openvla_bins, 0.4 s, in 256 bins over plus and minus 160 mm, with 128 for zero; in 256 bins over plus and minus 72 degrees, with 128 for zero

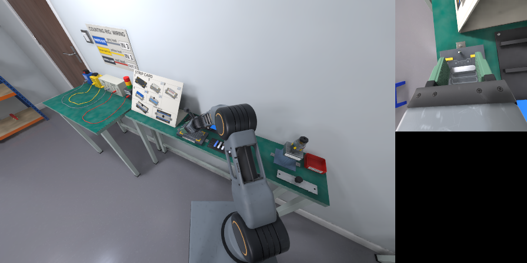R -77 -26 857, -66 19 73, 47 -66 59, 54. Base. Camera 667, 0 -67 -74

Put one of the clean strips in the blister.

128 128 128 128 128 128 175 128 128 128
